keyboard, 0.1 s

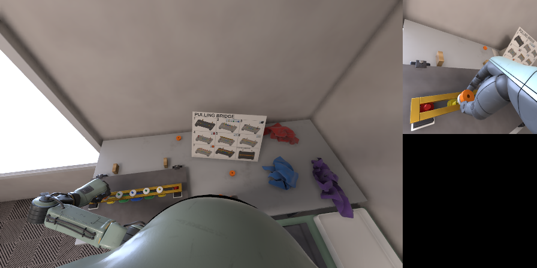R -473 817 250, -1 100 1, 53 0 85, 14, tips 20 33 149, 20 79 150, 8 54 76, -14 51 67. Base. Head 10 53. Camera 948, 0 80 61, 100 0 0

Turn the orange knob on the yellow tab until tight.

> e4 x2 thumb -1 -5 1 index -1 5 1
